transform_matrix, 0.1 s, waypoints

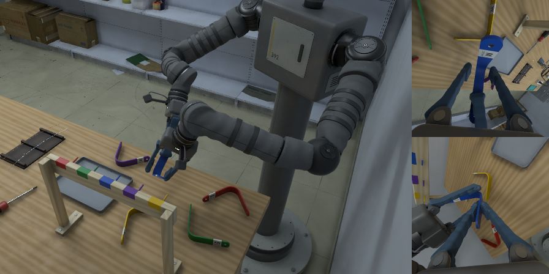R 604 5 167, 55 46 -69, -23 -72 -66, 3. L 649 33 137, 30 -37 -88, 65 -60 47, 46. Camera 1024 714 872, -50 -61 -61, -80 60 4
right matrix: 0.801 -0.230 0.552 0.604 -0.524 -0.716 0.462 0.005 0.289 -0.659 -0.694 0.167; gripper: 0.003
left matrix: 0.696 0.654 0.296 0.649 0.715 -0.596 -0.365 0.033 -0.063 0.466 -0.883 0.137; gripper: 0.046

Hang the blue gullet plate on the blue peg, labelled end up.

right matrix: 0.806 -0.236 0.542 0.605 -0.522 -0.716 0.464 0.004 0.278 -0.657 -0.700 0.168; gripper: 0.000
left matrix: 0.695 0.653 0.299 0.649 0.716 -0.595 -0.364 0.031 -0.059 0.467 -0.882 0.134
